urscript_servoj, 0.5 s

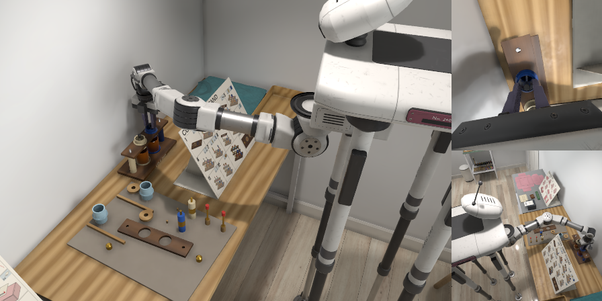R joints -12 97 103 61 77 82 51, 863 -203 152, -1 -1 -100, -99 14 0, 24. Torso joints 686. Base. Camera 217 1004 1126, 20 -74 -64, -96 -28 1
servoj([-0.2097, 1.6849, 1.7969, 1.0701, 1.3472, 1.4245, 0.8836])
rq_move(198)
set_torso([0.686])
set_base([0.000, 0.000, 0.0000])

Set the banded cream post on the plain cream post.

servoj([-0.4344, 1.7701, 1.7527, 1.3170, 1.3193, 1.4423, 0.8669])
rq_move(189)
